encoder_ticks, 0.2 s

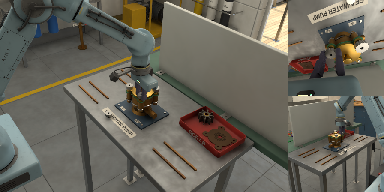R joints 10 29 -15 94 -10 68 -42, 549 -181 116, 0 0 -100, 7 100 0, 25. Torso joints 479. Base. Camera 31 -811 717, 52 60 -60, 78 -63 4
2162,2380,1878,3115,1932,2827,1565,25,479,0,0,2048

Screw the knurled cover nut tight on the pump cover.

2112,2398,1801,3101,1976,2840,1827,15,479,0,0,2048
